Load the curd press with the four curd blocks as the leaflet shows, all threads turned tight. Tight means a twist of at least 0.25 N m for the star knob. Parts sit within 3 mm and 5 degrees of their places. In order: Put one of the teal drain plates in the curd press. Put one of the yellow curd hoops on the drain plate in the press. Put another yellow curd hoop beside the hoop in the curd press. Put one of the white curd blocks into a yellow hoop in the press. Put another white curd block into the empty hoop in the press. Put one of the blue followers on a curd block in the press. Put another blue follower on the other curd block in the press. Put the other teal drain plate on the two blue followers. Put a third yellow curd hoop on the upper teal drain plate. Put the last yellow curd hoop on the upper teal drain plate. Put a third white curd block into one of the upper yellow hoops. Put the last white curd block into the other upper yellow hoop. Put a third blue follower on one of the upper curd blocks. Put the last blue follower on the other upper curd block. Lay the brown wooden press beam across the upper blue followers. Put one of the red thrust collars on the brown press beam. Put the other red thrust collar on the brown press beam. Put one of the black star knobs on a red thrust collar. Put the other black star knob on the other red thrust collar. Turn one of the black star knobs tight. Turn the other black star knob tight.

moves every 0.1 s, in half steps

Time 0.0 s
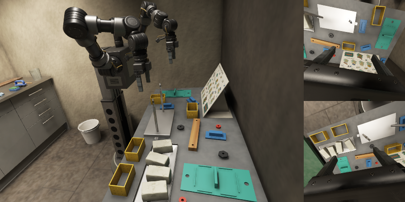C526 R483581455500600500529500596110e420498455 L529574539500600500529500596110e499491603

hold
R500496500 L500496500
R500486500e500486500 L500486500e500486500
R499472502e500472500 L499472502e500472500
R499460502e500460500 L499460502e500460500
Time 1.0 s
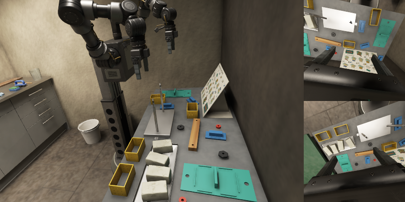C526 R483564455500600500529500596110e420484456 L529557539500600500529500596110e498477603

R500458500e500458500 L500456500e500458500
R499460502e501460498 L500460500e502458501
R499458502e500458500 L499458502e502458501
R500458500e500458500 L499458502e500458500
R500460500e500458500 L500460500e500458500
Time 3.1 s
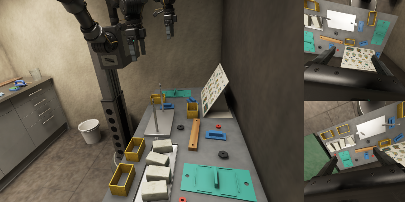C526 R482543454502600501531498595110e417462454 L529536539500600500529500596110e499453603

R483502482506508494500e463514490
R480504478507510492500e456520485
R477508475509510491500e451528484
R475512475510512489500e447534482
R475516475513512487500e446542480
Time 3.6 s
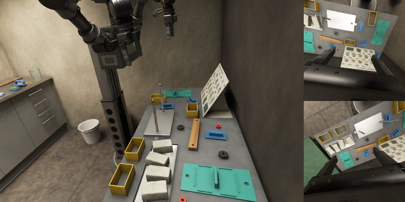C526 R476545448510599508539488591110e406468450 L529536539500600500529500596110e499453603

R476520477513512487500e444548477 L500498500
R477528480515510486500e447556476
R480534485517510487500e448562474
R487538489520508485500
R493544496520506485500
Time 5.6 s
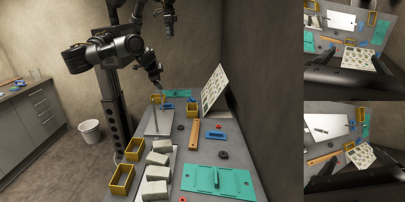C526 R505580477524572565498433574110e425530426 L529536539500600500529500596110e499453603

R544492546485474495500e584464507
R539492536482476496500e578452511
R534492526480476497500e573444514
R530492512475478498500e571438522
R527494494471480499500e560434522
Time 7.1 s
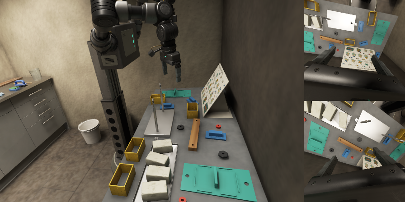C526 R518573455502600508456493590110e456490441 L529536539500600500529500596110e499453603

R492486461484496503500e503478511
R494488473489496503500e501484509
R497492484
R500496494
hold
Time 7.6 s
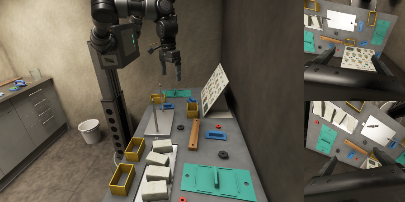C526 R516570448500600501454499589110e456486442 L529536539500600500529500596110e499453603

hold
R499500502498500499500
hold
L499500502500500500460
R500498500 L497502508500498500460
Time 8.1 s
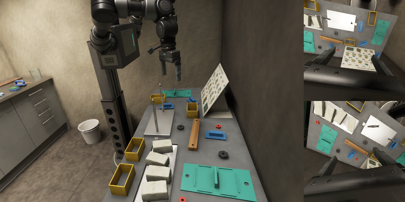C526 R516571448500600500454500589110e456486442 L529536539500600500529500596110e499453603

L497510516500494500460
L494524530500490500460
L492540544500482500465
L489558558500472500500
L488574568500462500500
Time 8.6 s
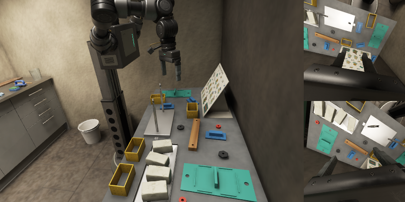C526 R516570448500600500454500589110e456486442 L527544547500600500515500599048e503452609

L486588573500452500500
L485596577500446500500
L485600577500442500500
L485600577500440500500e554534520
L485600575500442500500
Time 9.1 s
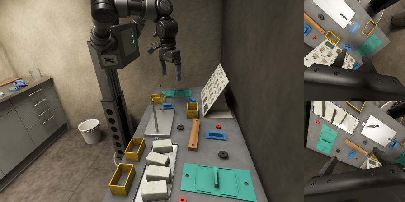C526 R516571448500600500454500589110e456486442 L523569567500600500468500595048e518459618

L485600575500444500500e571560515
L485602575500448500500e585578518
L485602575500458500500e586592520
L482602574500472500500e584606520
L478600573500484500500e573610516
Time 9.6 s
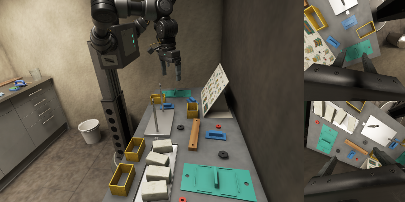C526 R516571448500600500454500589110e456486442 L519596586500600500433500574048e539480623

L480590565e560604516
L482580559e552604522
L487562546e539590523
L493546534e527570522
L497528520e517548518
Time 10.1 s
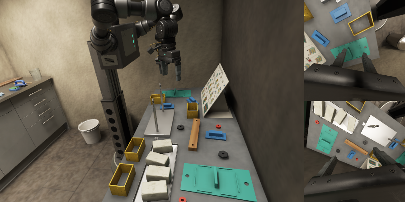C526 R516571448500600500454500589110e456486442 L515615600500600500431500572048e551504628

L499514510e509530511
hold
hold
hold
hold
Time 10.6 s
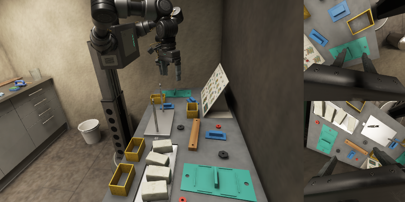C526 R516570448500600500454500589110e456486443 L515616601500600500431500572048e552508630

hold
L499500502 B501500494
B503500482
R498500499 B506500465
R497502495 L499500496 B508500451
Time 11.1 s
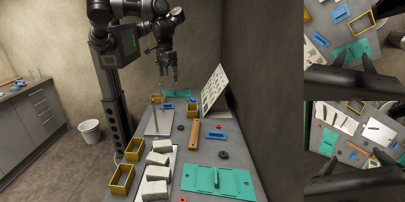C526 R510570444500600499459501591110e450486441 L516617597500600500435501576048e555508623

R496504492 B510499440
L500500494 B511499432
R496500499 B512499428
B512499429
B511499432
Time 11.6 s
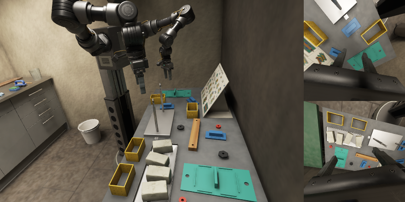C526 R477571424500600500482500598110e418487437 L521617570500600500455500590048e565508587

B510499437
B509499446
B507500460
B504500475
R505498504 L503500505 B501500489
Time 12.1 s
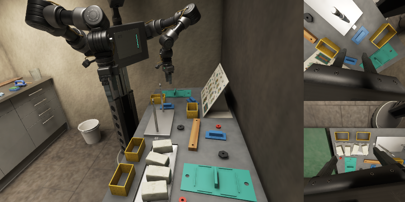C526 R451571416500600500500500600110e395487439 L520617552500600500472500596048e567508561

R507496504 L502500507
hold
hold
hold
hold
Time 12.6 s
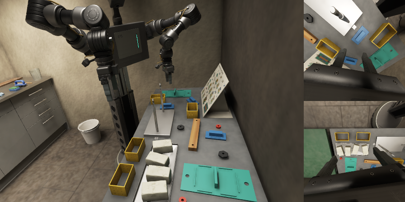C526 R451570417500600500501500600110e395486439 L520617553500600500472500596048e567508561

L501500504
L506504515
L514512528500492500500
L521524539500484500500e537540535
L530542554500472500500e552574558
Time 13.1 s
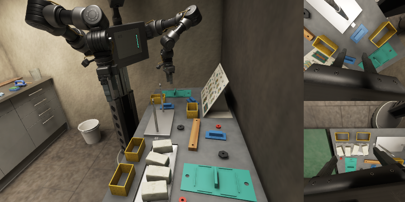C526 R451570416500600500501500600110e395486439 L523619557500600500467500594048e571512565

L537558567500462500500e560602579
L539568580500448500500e563616608
L535572590500440500500e554618628
L530570601500434500500e540606644
L525568608500432500500e525592660
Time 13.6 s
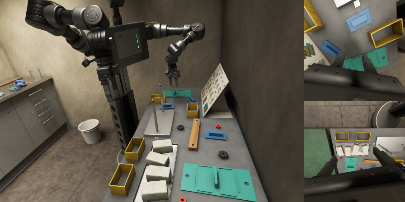C526 R451571416500600500501500600110e395487439 L531636579499600500428500569048e585540594

L518556609501434498500e510578672
L515548613501438498500e497558685
L512540609500448500500e482530682
L511536599498462499500e470508665
L508530577498478499500
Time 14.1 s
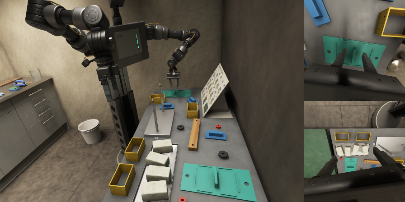C526 R451570417500600500501500600110e395486439 L535649606500600500403500526048e583552639

L507526555
L506518534
L503510516
L503504505
hold
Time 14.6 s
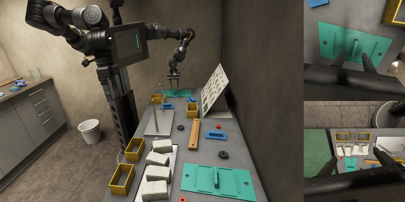C526 R451570416500600500501500600110e395486439 L537653615500600500403500523048e578551654

hold
hold
hold
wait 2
L500506506
L500516513
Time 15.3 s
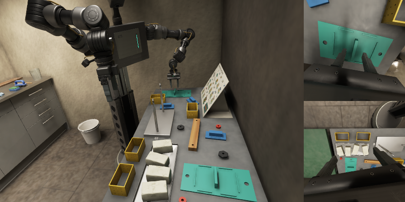C526 R451571416500600500501500600110e395486439 L537654616500600500403500523048e577551654

L500534519
L503550518
L502556513
L501550504500500500500
L500534500
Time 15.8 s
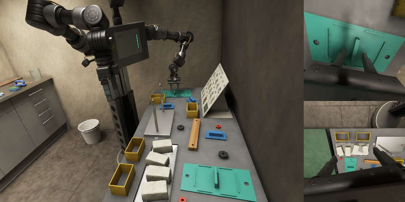C526 R451570417500600500501500600110e395486439 L537666619500600500403500523048e575557656

L501518498
hold
hold
L497500501
hold
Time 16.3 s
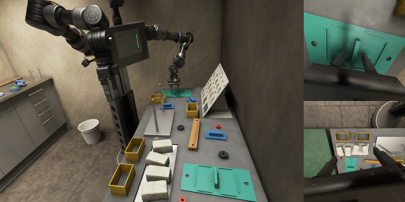C526 R451570417500600500501500600110e395486439 L537667619500600500403500523048e575558656

hold
L500500500500500500460
L500500500500500500460
L500500500500500500460
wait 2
L500498500500500500462
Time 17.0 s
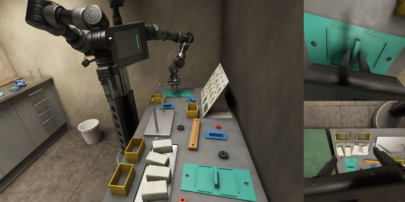C526 R451570416500600500501500600110e395486439 L537668619500600500403500523017e575558656

hold
hold
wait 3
L500492500
L502482501
L503466497
